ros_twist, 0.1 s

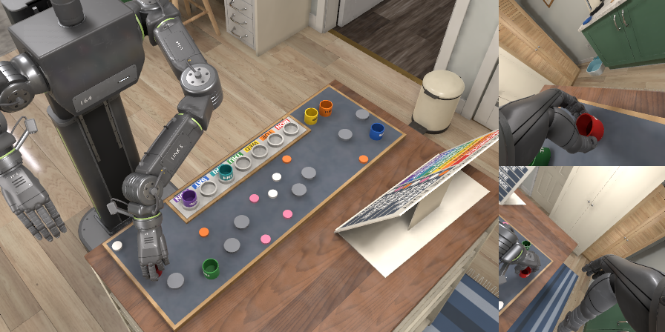R 472 -318 310, 0 0 -100, 100 0 0, 81, tips 13 -10 103, 18 89 104, 3 90 105, -11 90 102, -24 88 86. L 558 -192 49, 0 0 -100, -82 57 0, 34, tips 13 -13 105, 20 -60 106, 5 -61 105, -9 -34 56, -18 -33 50. Camera 1142 -370 1106, -48 40 -78, 67 74 -3

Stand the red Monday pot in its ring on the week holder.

right_twist: {linear: {x: 0.000, y: 0.000, z: 0.000}, angular: {x: 0.00, y: 0.00, z: 0.00}}
right_gripper: {position: 0.081}
right_thumb: {thumb_x: 0.000, thumb_y: 0.000, thumb_z: 0.000}
right_index: {index_x: 0.000, index_y: 0.000, index_z: 0.000}
right_middle: {middle_x: 0.000, middle_y: 0.000, middle_z: 0.000}
right_ring: {ring_x: 0.000, ring_y: 0.000, ring_z: 0.000}
right_little: {little_x: 0.000, little_y: 0.000, little_z: 0.000}
left_twist: {linear: {x: -0.016, y: 0.093, z: 0.093}, angular: {x: 0.00, y: 0.00, z: 0.00}}
left_gripper: {position: 0.017}
left_thumb: {thumb_x: 0.004, thumb_y: -0.055, thumb_z: -0.010}
left_index: {index_x: 0.000, index_y: 0.000, index_z: 0.000}
left_middle: {middle_x: -0.002, middle_y: 0.026, middle_z: -0.007}
left_ring: {ring_x: 0.000, ring_y: 0.000, ring_z: -0.010}
left_little: {little_x: 0.003, little_y: 0.000, little_z: -0.016}
